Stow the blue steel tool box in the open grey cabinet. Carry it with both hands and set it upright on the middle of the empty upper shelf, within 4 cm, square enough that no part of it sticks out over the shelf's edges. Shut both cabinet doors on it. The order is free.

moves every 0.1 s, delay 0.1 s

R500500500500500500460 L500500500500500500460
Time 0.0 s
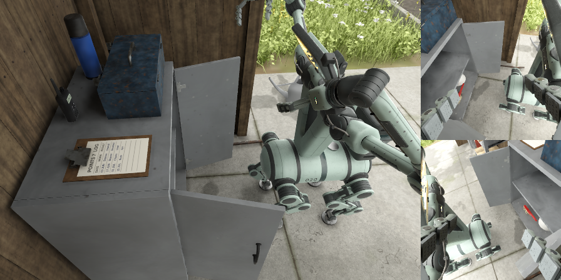C547 R543621535495567426415536538116e606633610 L562618402474566570589488544116e638637346

R500500500497501500460 L497500502503500500460
R499501500492502501460 L493500505509499500460
R498501501487503502500 L489500507513499500500
R497501502484504503500 L487500508516499500460
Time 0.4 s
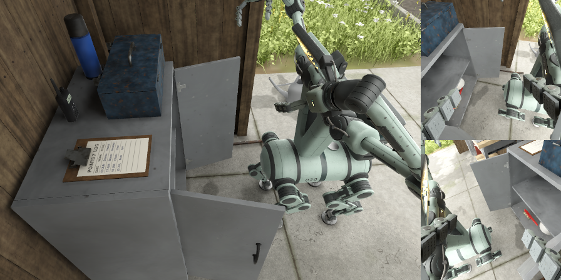C547 R543622535493561421415538537114e607636612 L560618403473560575588484544108e637639345

R496501502483504503460 L485501510518498500460
R495500500482504502460 L485501510518498501460
R493500499482504502460 L485501510518498501460
R492500499482504502461 L484500510518498501473
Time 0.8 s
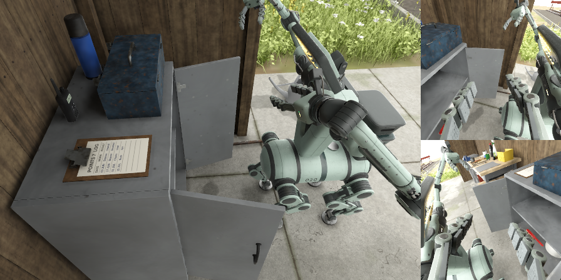C547 R541622535485538409416544532064e606655618 L554619408471538588588473540052e634650341

R490500499482504502500 L483500510518498501500
R488499499482504502500 L483501510518498500500
R485499498482504502500 L483501510518497500500
R483499498482504501500 L483501511518497500500
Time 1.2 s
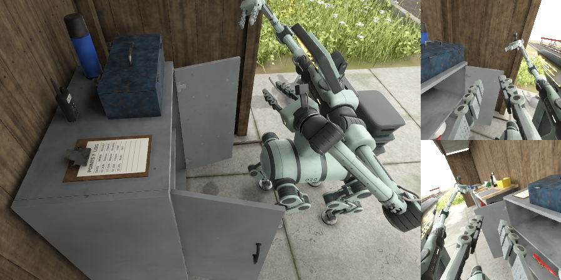C547 R535622534477507403416549523032e601680618 L545619413468509594586462533032e629666338

R481499497482504501500 L481501512518497500500
R478499496482504501500 L480501512517496500500
R475498495482504500500 L480501512517496500500
R472497494483505499500e497512497 L480501512518496500500
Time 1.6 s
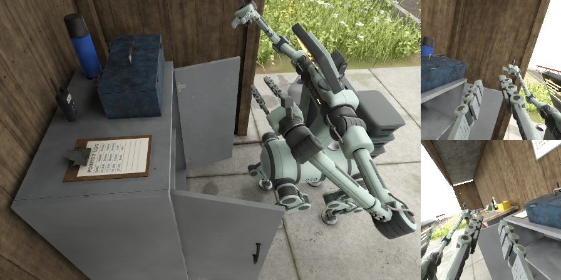C547 R527621533472483405416553515032e600690616 L538619418464487592585454527032e627673337

R471497493484505499500 L481501512516496499500
R471497493486504499500 L482502509514495499500
R471497494487504498500 L482502508513495498500e487514501
R464497491486505496500 L479502511514495498500e473532503
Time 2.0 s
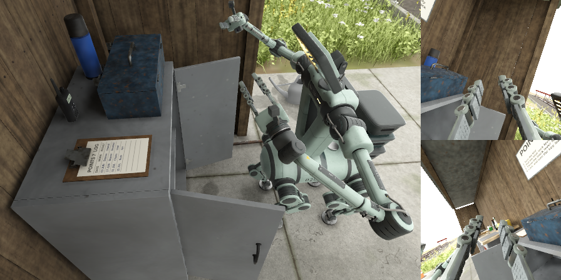C547 R513619530465460415418557506032e594695614 L528620423457465583582446520032e624678338

R455497488485506494500 L476502516515495497500
R450497486486507491500 L473503517516494496500
R450497485487507489500 L472502517516493495500
R449497485489508487500 L470503517515492494500
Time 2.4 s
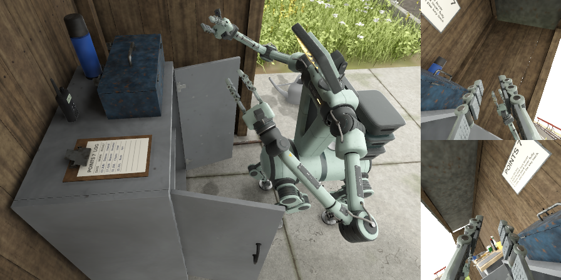C547 R494618524454449427425566501032e582698609 L518621430449451570578439514032e611691341

R449498485492508486500 L469503518514492493500
R455498486494507485500 L469503518513492492500
R459500487495507484500 L468503518511492490500
R463500490497507484500e487452499 L467503518510492489500
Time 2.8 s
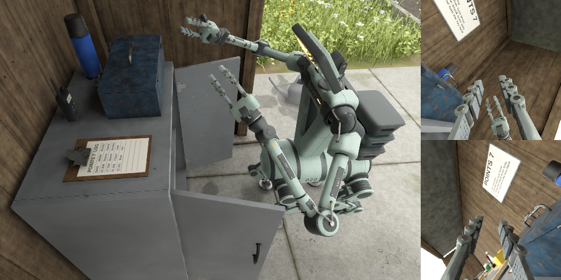C547 R471617516435453440443582498032e567684604 L503623439433445550567426508032e586707354

R466501491498507483500e488453497 L466503519509492488500
R468503491499507482500 L464503520508493486500
R472502491500507482500 L463502520507493485500
R475502492500507482500 L462502521506494484500
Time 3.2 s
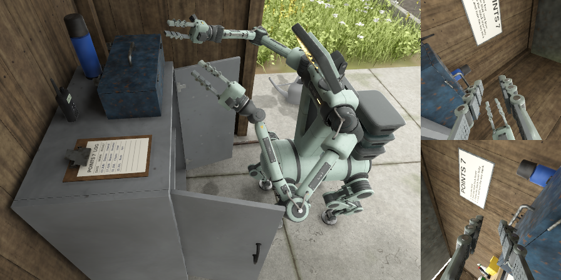C547 R457618511419471449465594501032e561664601 L487624449418455536550413505032e567707369

R477502493500507482500 L462502521505494483500
R480502493500506482500 L462501519505495483500
R483502494501506482500 L462500519504496483500
R485503494501507482500 L463500519503497482500
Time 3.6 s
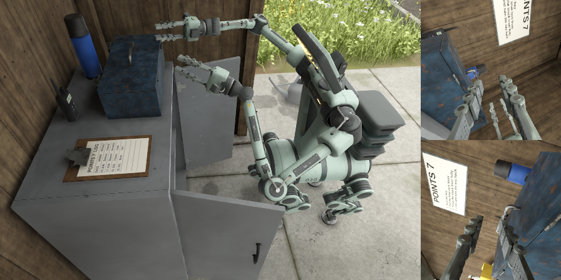C547 R447620508410494457492600504032e558647594 L471625459407476527526403502032e551697384

R487503494501507482500 L464499518502497482500
R489504494501506482500 L463499518502498482500
R490504494501506483500 L463499518503499482500
R492505495502506483500 L465499517502499482500
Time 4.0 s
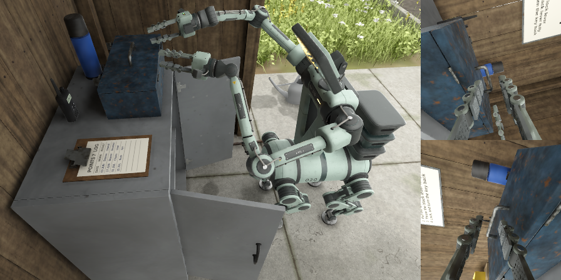C547 R442622505408520466519598504032e555635584 L455624468403501524498400499032e542683398

R494505495502506484500 L468498515502500483500
R496503496501505487500 L473498513502500486500
R497504497501505489500 L476498510502500488500
R498503499500503492500 L483499506501500492500
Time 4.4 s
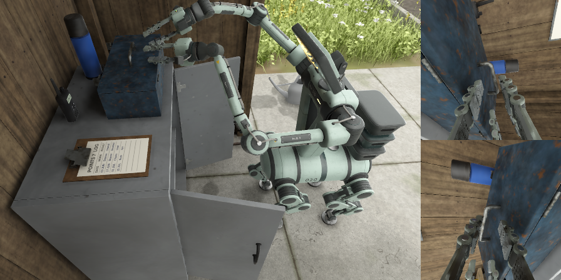C547 R440623503412538473538592504032e552630576 L444624475405521525478402499032e538672408

R499501499500501497500
hold
hold
L499500499501500500500
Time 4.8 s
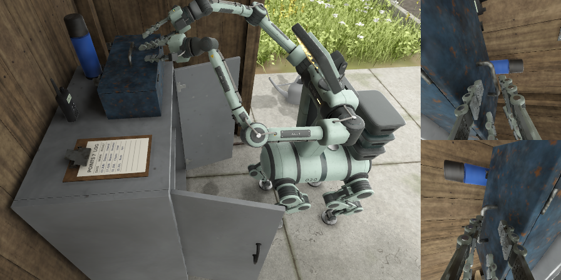C547 R440624503413542475543590504032e551628573 L441624476406525525473404498032e538667413

R495501497 L494501499
R487503491 L486503499
R480504487 L479504500
R476502488 L476502502
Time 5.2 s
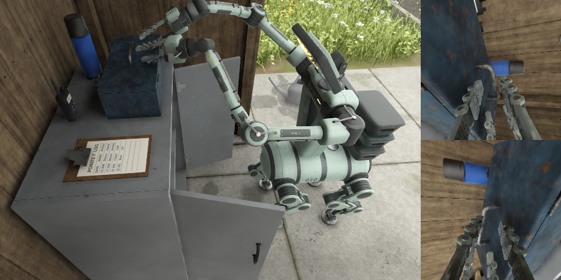C547 R436625501413543475543590504032e549629570 L437625476407526525473404498032e538666414

R475500491e488500475 L475500505
R476501492 L476501506
R479501493 L479501506
R481500494 L481500505
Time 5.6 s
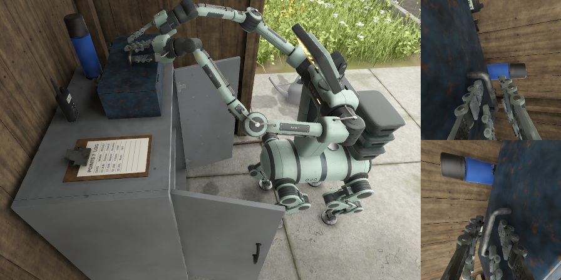C547 R424626496413543475543590504032e542630557 L425625478407526525473404498032e538661423

R487499497 L487499503
R495500499 L495500501
L499500500
hold
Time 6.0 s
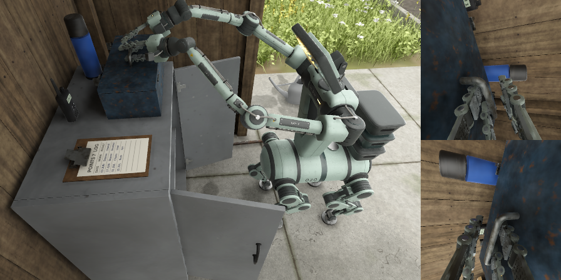C547 R420626495413543475543590504032e540631553 L422625479407526525473404498032e538658426

R500500500500500500468 L500500500500500500468
hold
hold
hold
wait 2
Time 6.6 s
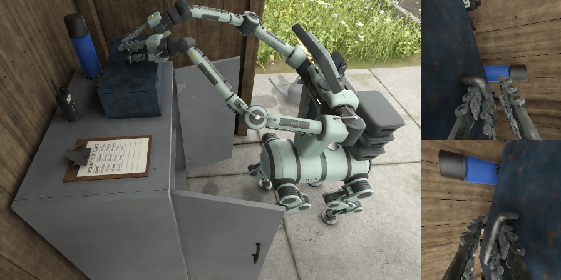C547 R420627495413543475544590504018e540631554 L422626479407526525473404498025e538659426

hold
hold
hold
hold
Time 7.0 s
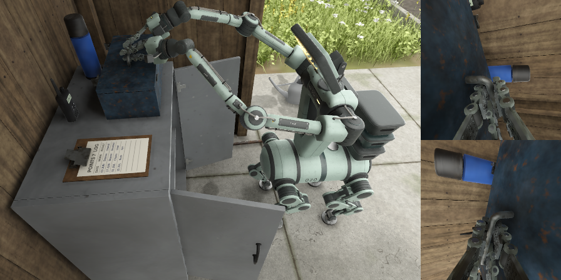C547 R420628495414543475544590504010e540631553 L421627479407527525472404498010e538659426

R503491500 L504491500
R503490500 L503490500
R503487500 L503487500
R503485500 L504485500
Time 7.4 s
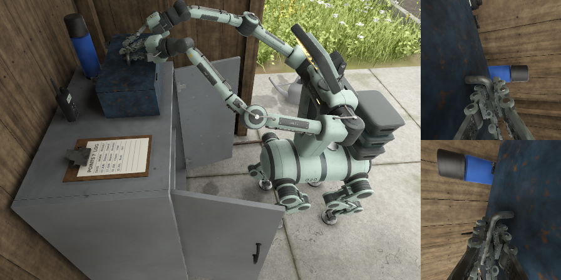C547 R420626495413543475544590504010e540631553 L421626479407526525472404498010e538658427

R503486500 L504484500
R504488500
hold
hold
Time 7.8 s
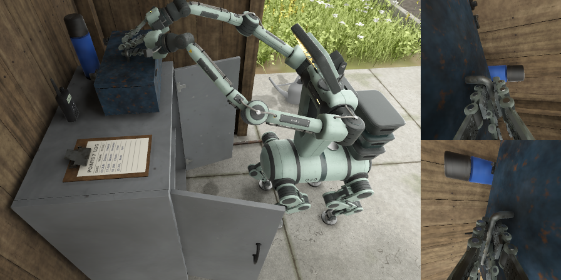C547 R420622495413543475544590504010e540630551 L421622479407526525473404498010e539654428

R503496500 L503496500
hold
hold
R504494500 L505494500
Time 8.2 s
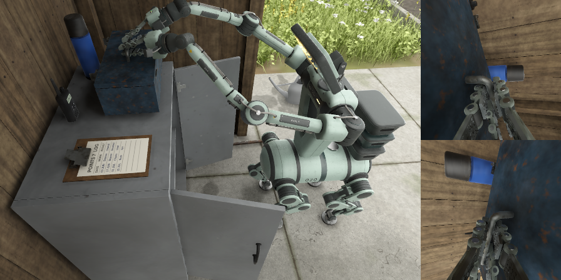C547 R420623495413543475544590504010e540630551 L421622479407526525473404498010e539655428

R505492500 L506492500
hold
hold
hold
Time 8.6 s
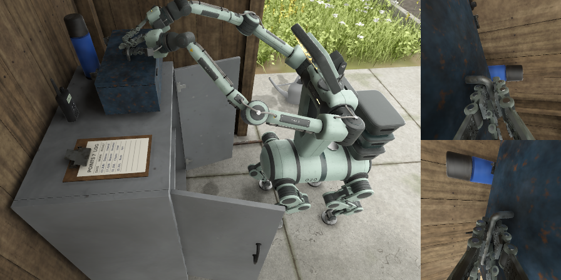C547 R421622495413543475544590504010e541630551 L422621479407526525473404498010e539654428

R511495497 L511495497
R520493494 L521493494
R527491492e510490515 L528491492
R530491491e512488515 L530491491
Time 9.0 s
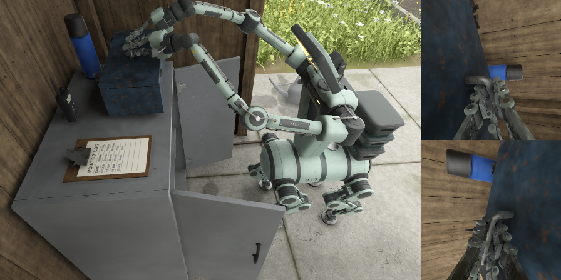C547 R427621493413543475543590504010e543627556 L428621476407526524473404498010e538659421

R534493490e513489516 L534492490
R537493488e513490515 L538493488
R542491486e514489514 L542491487
R545490485e515488513 L546490486
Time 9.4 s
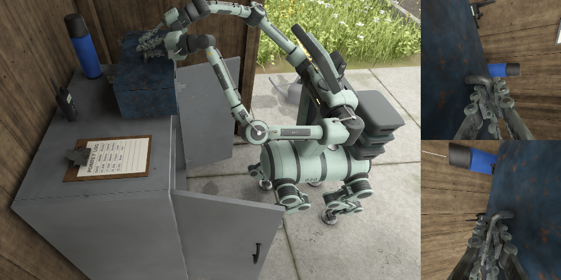C547 R440620488413543475543590504010e548624561 L441620472406526524473404498010e538663413

R548491484e515488511 L548491485
R549491484e515488509 L550491484
R550491483e514488506 L550491484
R550491483e514487504 L551491484
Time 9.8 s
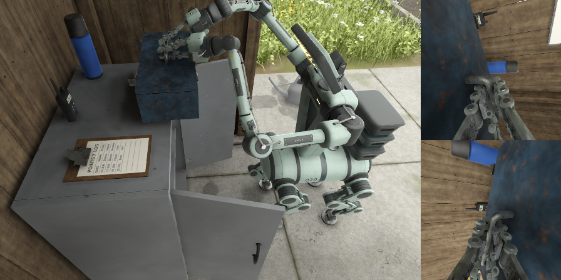C547 R460618481413543475543590504010e554618566 L462618465406526524473404498010e540667402

R550492483e514487502 L550492484
R549493483e513488501 L549493484
R548499483e512489500 L548499484
R546508483e510491499 L546508484
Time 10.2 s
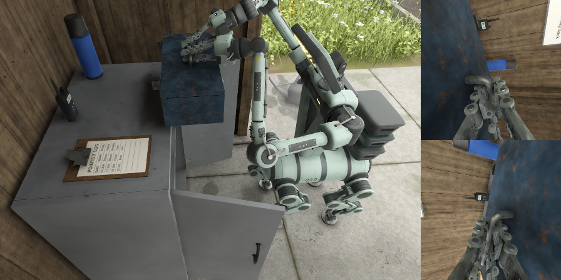C547 R481616474413542475543590504010e561613567 L483616457406526524473404498010e543668393

R539522485e506495500 L539522486
R529533488e501499500 L529533489
R517542493e495505501 L517542494501500500500
R508546496e490509500 L508546497
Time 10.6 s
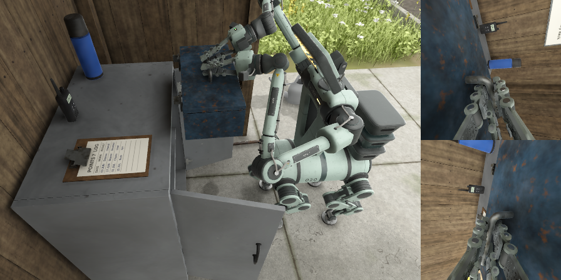C547 R497631467413542475543590504010e563611567 L499631451406525524474404497010e549681382

R503549497e487510499 L503548498
R501548497e486511496 L501548498
R500548498e484513495 L500548499
R499549499e482515493 L499549499
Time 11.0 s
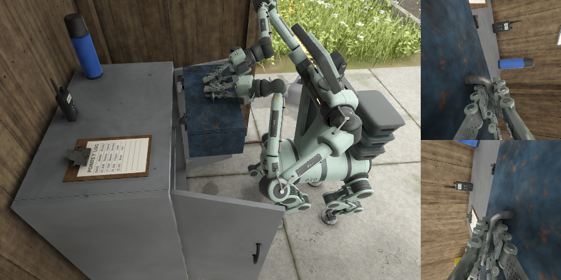C547 R498651466413542474543590504010e559614567 L499651450406525524474404497010e555694377

R496548498e481516490 L496548499
R493548497e480518488 L493547498
R487546496e479521487 L487546497
R482543495e479523486 L482543496
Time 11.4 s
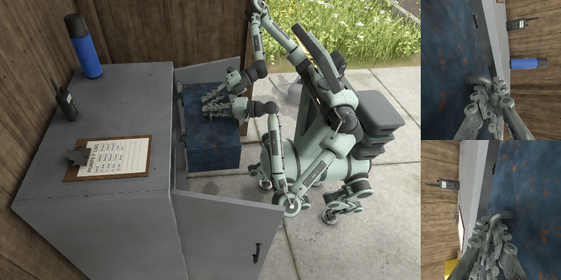C547 R494676465413543474543590504010e548624562 L495676449406525525474404497010e571714370

R475539494e480524486 L475539495
R469535493e481524486 L469535494
R464530493e483523487 L464530494
R460525493e485522486 L461525493
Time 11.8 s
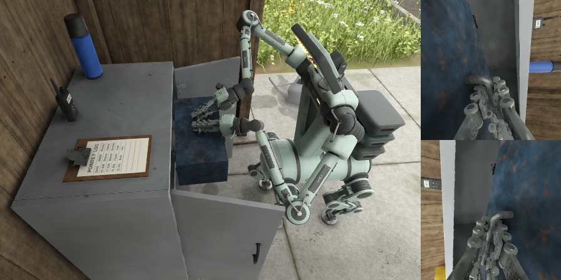C547 R480693462413543474544590504010e539635557 L481693446407525525473404498010e578721369

R458519492e487521485 L458519493
R455515492e488520483 L455515493
R455513492e489518483 L455514493
R455513492e490517481 L455513493
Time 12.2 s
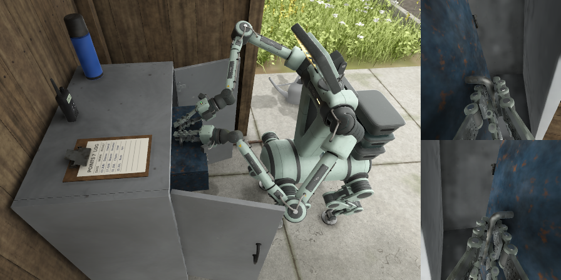C547 R460703459414543474544590504010e534643551 L461703443407526525473404498010e574721373

R455513492e490519479 L455513493
R454512492e490521476 L455513493
R455512492e491521474 L455512493
R455511492e492522472 L455512493
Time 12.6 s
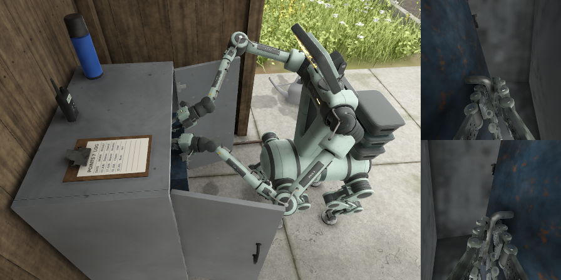C547 R442710456414543474544590504010e531650544 L443710439407526525473404498010e569720378

R456511492e494522470 L456511493
R458510492e496522467 L458510494
R462510493e498523466 L462510495
R467510494 L467510496
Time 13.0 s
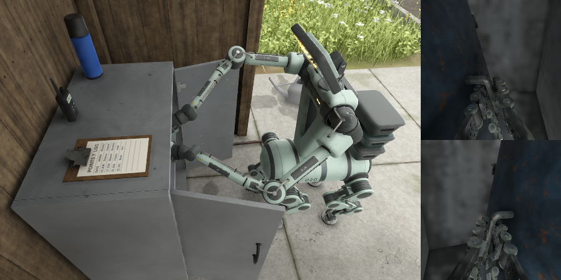C547 R422718453414544474544590504010e528660530 L423718436407525525473404498010e559715386

R474511495 L474512497
R480512496 L480513498
R487513498e504528480 L487513500500499500500
R493512499e504525487 L493512501
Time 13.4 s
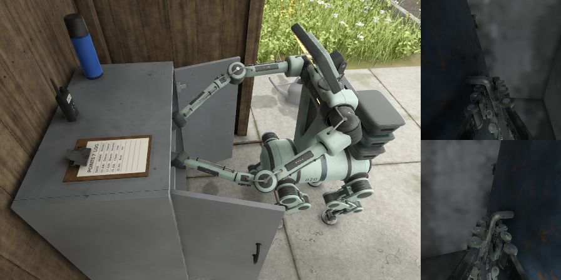C547 R410727451414543474544590504010e529675515 L412727434407525525473404497010e551708395

R498510500e503515491 L498510501
R500505499 L500506501
R501500500
L500497502
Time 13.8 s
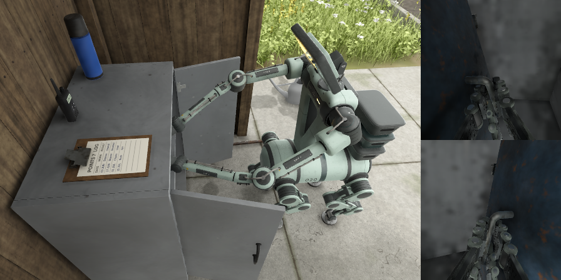C547 R409732451413543474543590504010e530680513 L411732434406525525473404498010e550709397

hold
hold
R500498499500501500514
hold
hold
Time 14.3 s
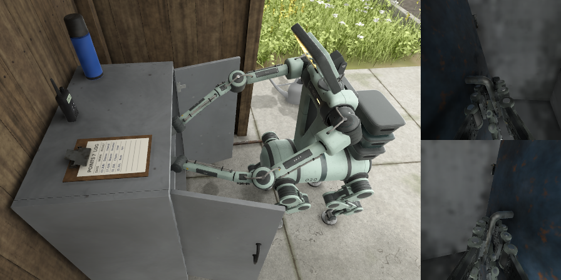C547 R409732451413543474543590504010e530681512 L411732434406525525473404498010e550709397

L501496502
R501501501
hold
R501500501
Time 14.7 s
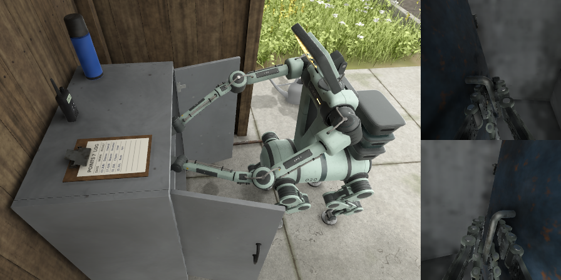C547 R409732450413543474543590504024e530681512 L411732434406525524473404498010e550709397

Le499504504
Le502509507
Le502512511
Le501513513
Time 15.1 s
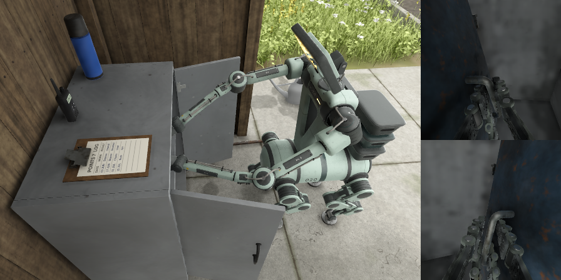C547 R409732451413543475543590504024e530681512 L411732434406525524473404498010e551711398

Le502512514
Le502512515
Le501511516
Le501510517
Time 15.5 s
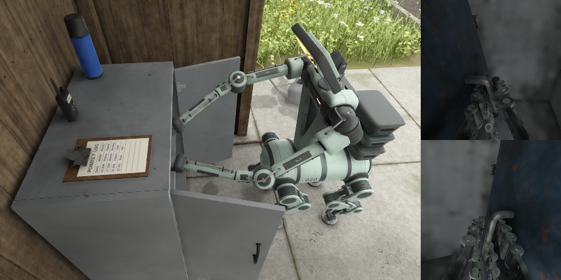C547 R409732451413543475543590504024e530681512 L411732434406526524473404498010e552718406

Le501508518
Le501508519
R505497501500500500508 L498495501e498503518
R514492504 L493494501e493493512
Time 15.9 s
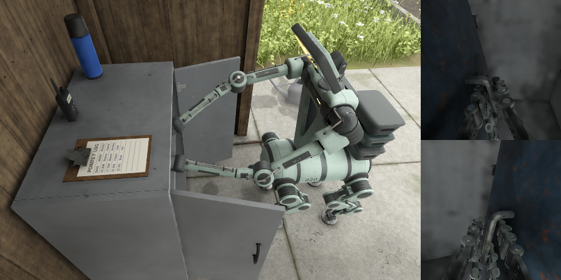C547 R410732451413543475543590504024e530680513 L411732434407526525473404498010e553721413

R524485508 L488494500e488484507
R532480510 L485493499
R534475510 L486493499
R530473509 L489493499
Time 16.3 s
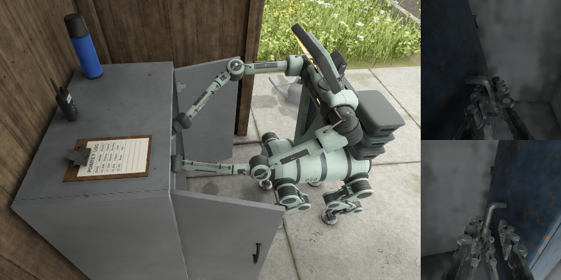C547 R421726454413543475543590504032e527668531 L406732434407526525473404498010e548713415

R523477507500500500500 L492493499
R512487503 L495493499
R503495501
hold
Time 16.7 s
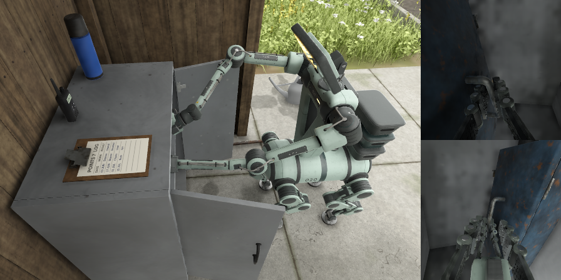C547 R428718456413542475543590504032e528662537 L403732434407526525473404498010e545709417

hold
R501498500
hold
R500499500
R499499500
